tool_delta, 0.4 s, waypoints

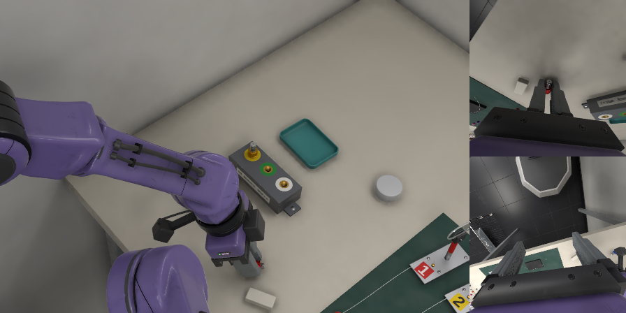R -44 823 318, 0 100 0, -55 0 84, 94. L 61 1004 572, 34 94 -3, 8 0 100, 15. Camera 1021, 3 79 61, 100 -4 0

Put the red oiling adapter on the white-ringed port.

R500500500 L493500482500500500495
